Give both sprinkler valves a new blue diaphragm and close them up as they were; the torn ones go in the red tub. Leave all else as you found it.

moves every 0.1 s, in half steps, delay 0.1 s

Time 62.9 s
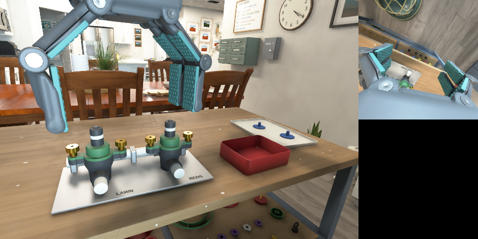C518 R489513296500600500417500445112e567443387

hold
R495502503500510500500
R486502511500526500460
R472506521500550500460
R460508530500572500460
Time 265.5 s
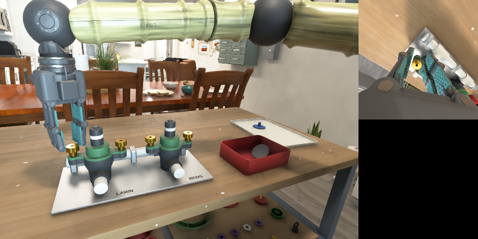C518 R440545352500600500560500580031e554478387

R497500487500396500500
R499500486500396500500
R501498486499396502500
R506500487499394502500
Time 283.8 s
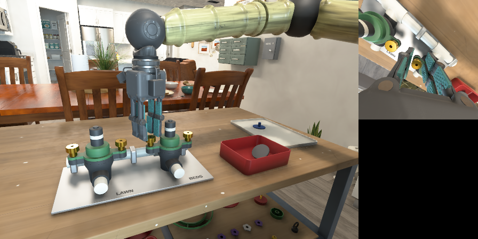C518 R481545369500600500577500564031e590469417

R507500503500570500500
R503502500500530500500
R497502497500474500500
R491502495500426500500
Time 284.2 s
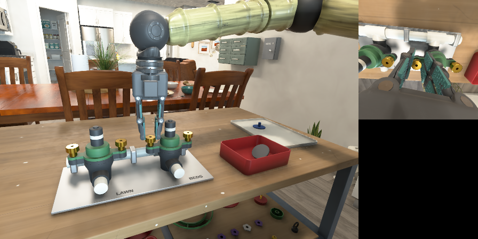C518 R483546370500600500598500518025e591466417

R491500492500402500500
R490500490500394500500
R492500488500392500500e487530500
R494500488500394500500
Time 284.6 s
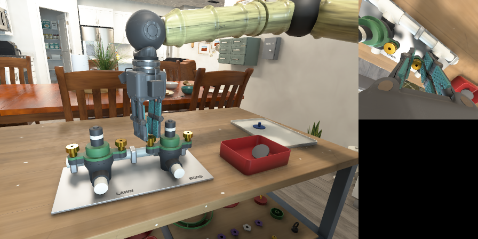C518 R481546369500600500568500573025e589469417

R497500487500396500500
R499500486500394500500
R501500486498392499500
R506500487498392499500e499524504
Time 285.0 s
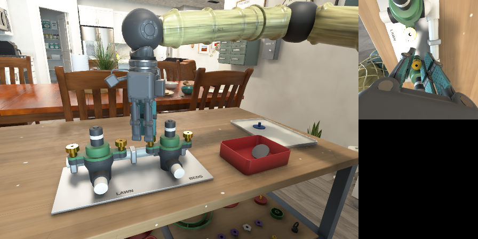C518 R480546367500600501497499600025e588474417

R507500488498392499500e501528506
R509500489497390500500
R512500492497392500500
R513500493498392499500
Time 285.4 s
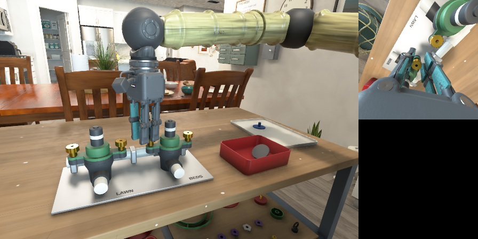C518 R481545364500600500425499567025e588478417

R514500496501394498500
R514500499500396500500e509514508
R514500501498396499500e511518509
R513500503498398499500e511518509
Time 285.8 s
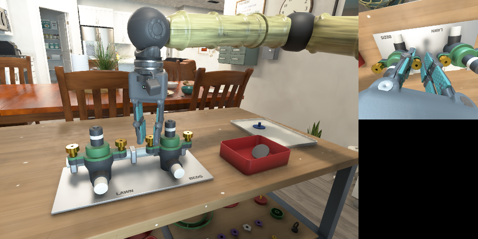C518 R484545363499600500400499493025e590481419

R509500502500428500500
R504500501501468498500
hold
hold
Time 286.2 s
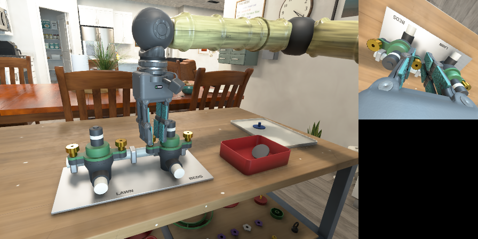C518 R486545364500600500417500444025e591483420

R501500498500498500510
R500500500500502500506
R494498498500540500500
R490496497500582500500
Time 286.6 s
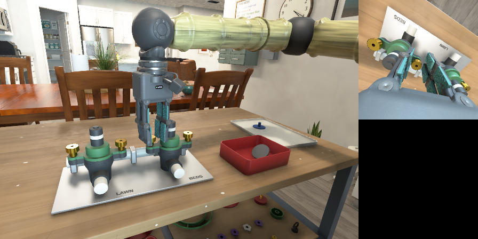C518 R486546364500600500417500444031e591483420

R488498496500600500500e491488492
R487500497500604500500e486494491
R487500500500604500500
R487500503500606500500
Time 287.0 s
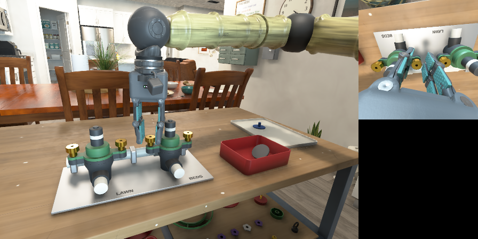C518 R483545363500600500400500508031e589480419

R488500506500608500500
R490498510500608500500
R493498512500610500500e500488497
R496500512500610500500
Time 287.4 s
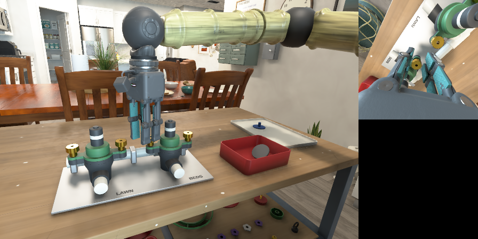C518 R481545364500600500436500577031e588476417

R497500513500608500500
R499498514500606500500
R503500513500606500500
R506500512500604500500e507484501
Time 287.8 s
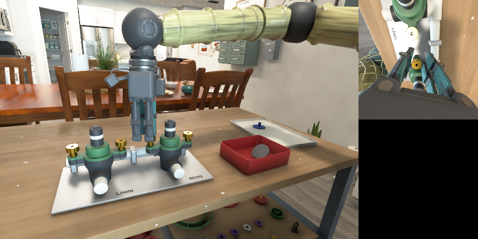C518 R480545367500600500512500599031e588473417

R507500511500602500500e509486502
R508498509500604500500e510478500
R511500506501604498500e508476499
R512504504501600498488e508478499
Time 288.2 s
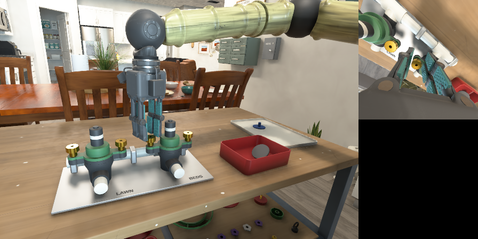C518 R481545370500600500578500562031e590469417

R507502503500568500500e506486499
R502500501500524500500
R497500497500468500500
R491500495500422500500
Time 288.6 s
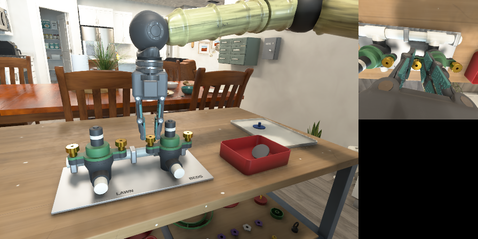C518 R483546370500600500598500518023e591466417

R491500492500400500500
R490500490500396500500
R493500489500396500500e493526502
R494500488499396502500e496528505
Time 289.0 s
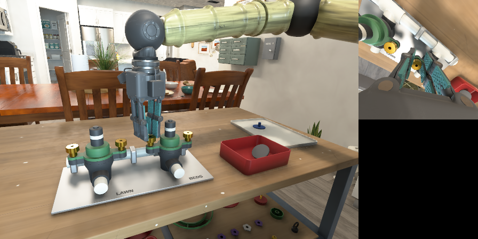C518 R481546369500600500567500574023e589469416

R497500487499394502500e495526503
R500500487498392499500e497524503
R501500486498392499500e496522502
R506500487498392499500e502518504
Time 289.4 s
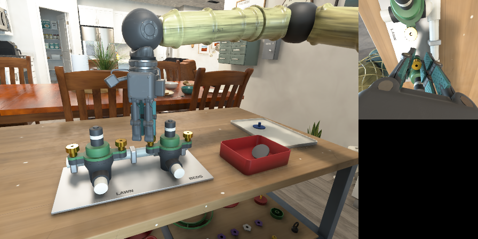C518 R480546367500600501495499600023e588474417

R507500488499392502500e503518505
R509500489497392500500e505520507
R512500492498392499500e505518507
R513500493500392500500e505518507
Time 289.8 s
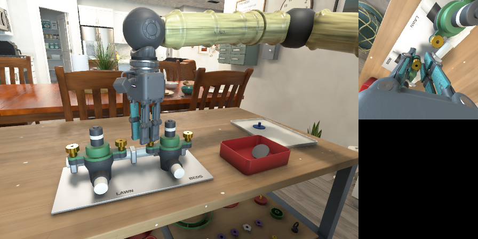C518 R481546364499600500424499565023e588478417

R514500496500394500500e509514508
R514500499498396499500e508514506
R514500501498396499500e509514508
R513500503500400500510e509514508
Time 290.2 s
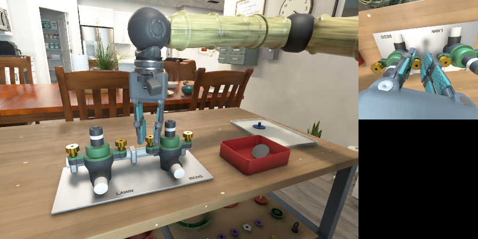C518 R484546363499600500400499491023e590481419

R509500502501428498508
R504500501501468498500
R496498499500526500500
R490496497500574500500
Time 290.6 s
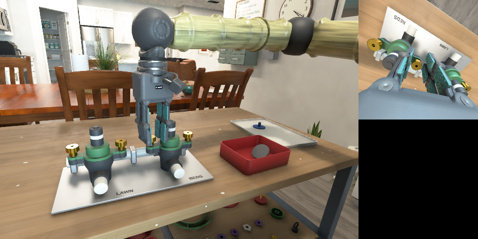C518 R486546364500600500418500443031e591483420

R488496496500598500500
R487498497500604500500e492490494
R487500500500606500500e492492494
R487500503500606500500e492490494
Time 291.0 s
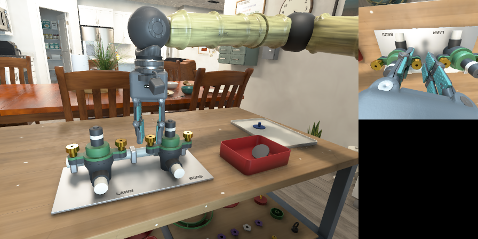C518 R483545363500600500400500504031e589480419

R488498506500608500500
R488498508500608500500
R491500511500608500500
R496500512500608500500e501488498
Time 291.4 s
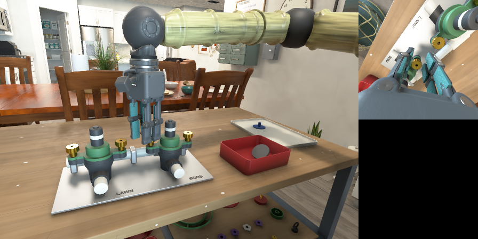C518 R481545364500600500434500575031e588477417

R497500513500608500500
R499500514500606500500
R501500514500606500500
R504498511500606500500
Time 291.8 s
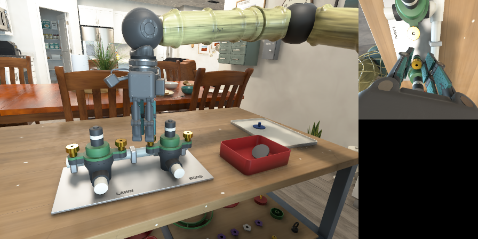C518 R480545367500600500508500600031e588474417

R507500511500604500500e507482501
R510500510501602498500e509486502
R511502509501602498500
R511502506500604500488
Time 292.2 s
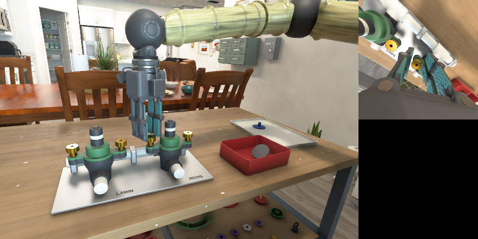C518 R481545370500600500576500566031e590469417

R509500502500576500500
R506500499500534500500
R500500497500480500500
R492500494500430500500
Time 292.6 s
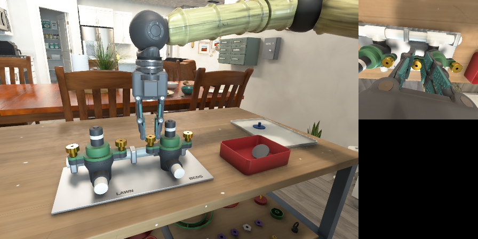C518 R483545371500600500598500517024e591465417

R489500491500402500500
R490500490500394500500e489530501
R492500488500392500500e490532502
R494500488500392500500
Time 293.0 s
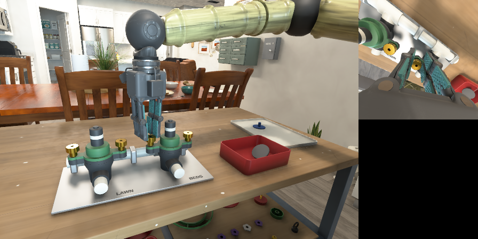C518 R481545369500600500571500571023e590469417

R496500486500392500500
R500500484498392499500
R501500486498392499500
R506500487498390499500e499526504
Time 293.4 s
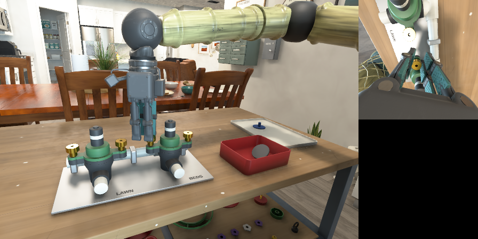C518 R480545367500600501500499600023e588473416

R507500488497390500500e501528506
R509500489497390500500e505522507
R512500492500392500500e503518505
R513500493500392500500
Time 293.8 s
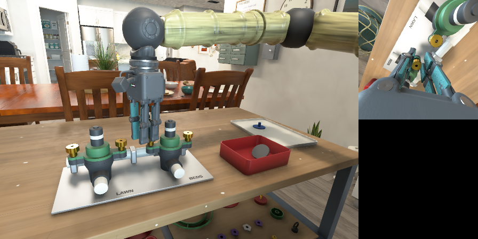C518 R481545364500600500427500568023e588478417

R514500496498394499500
R514500499498396499500
R514500501500396500500
R513500503500396500500e509516508
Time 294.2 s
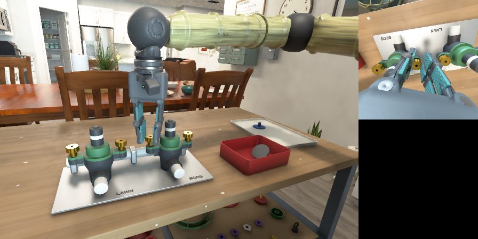C518 R484545363500600500400500496023e590481419

R509500505501422498500e508514506
R504500501501464498500
hold
hold
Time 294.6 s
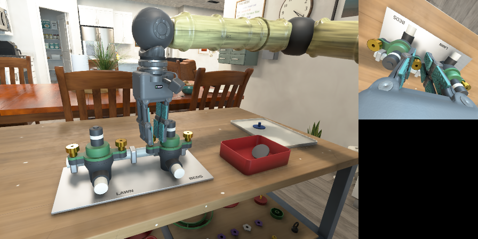C518 R486545364500600500417500444023e591483420

R500500500500498500510
R500500500500502500508
R494498498500540500500
R489496494500580500500
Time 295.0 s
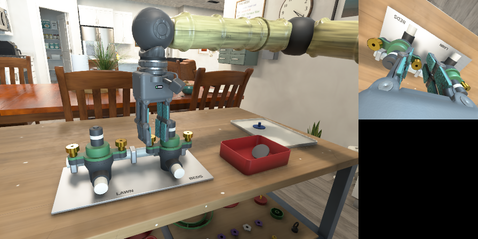C518 R486545364500600500417500444033e591483420

R488496496500600500500
R487498500500604500500e492490494
R487500503500606500500e492492494
R487500503500606500500e492490494
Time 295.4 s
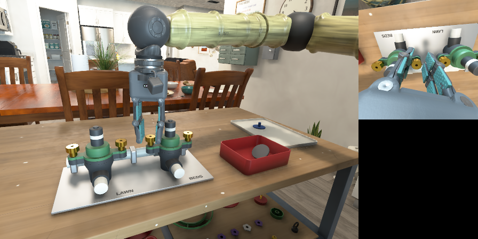C518 R483545363500600500400500508031e589480419

R488500506500608500500
R490500510500608500500
R491500511500608500500
R496500512500608500500e500486497
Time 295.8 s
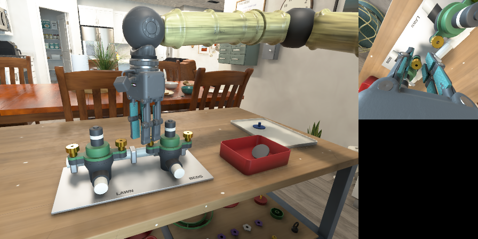C518 R481545365500600500437500577031e588477417

R497498513500608500500e503488500
R500500513500608500500e507484501
R503500513500606500500e506480499
R504500511500604500500e506482499
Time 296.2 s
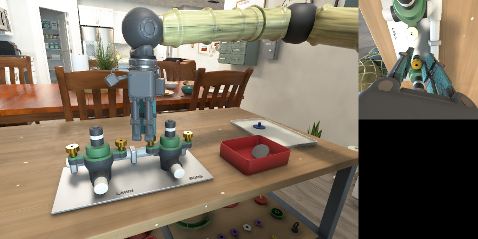C518 R480545367500600500512500599031e588473417

R507498511500604500500e510476500
R510500510500604500500e510478500
R511500509500604500500e510478500
R512504504501598498488e508480499
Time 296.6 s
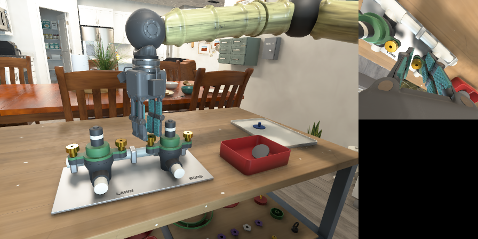C518 R481545370500600500578500562031e590469417

R509502502501568498500
R503500500500524500500
R497500497500468500500
R491500495500422500500
